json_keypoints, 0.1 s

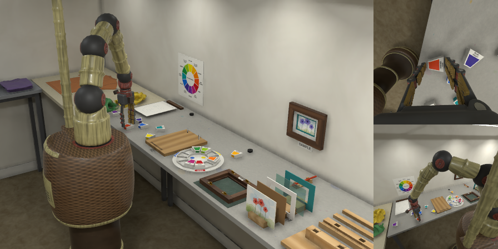R 352 502 862, 0 0 -100, 89 46 0, 56. Base. Camera -385 -1808 1846, 40 83 -38, 90 -44 0
{"arm": {"points": [351.9, 501.6, 982.5, 318.6, 484.2, 862.3, 386.0, 519.5, 862.7]}, "base": [0.0, 0.0, 0.000]}

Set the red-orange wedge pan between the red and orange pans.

{"arm": {"points": [351.8, 501.5, 973.7, 322.9, 486.6, 853.6, 381.5, 517.2, 853.8]}, "base": [0.2, -0.1, 0.000]}
